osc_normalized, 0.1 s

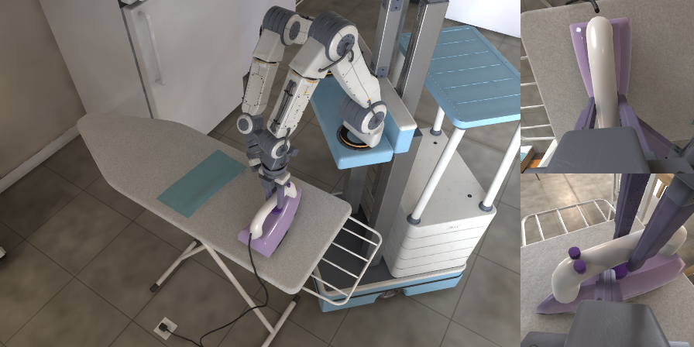R 556 277 972, -19 71 -68, 97 26 1, 0. L 569 311 1002, 0 0 -100, 68 -73 0, 29. Camera 731 1100 2035, -10 -66 -75, -98 19 -3

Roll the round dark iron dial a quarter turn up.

[0.000, 0.000, 0.000, 0.000, 0.000, 0.000, 1.00, 0.000, 0.000, 0.000, 0.000, 0.000, 0.000, 1.00]
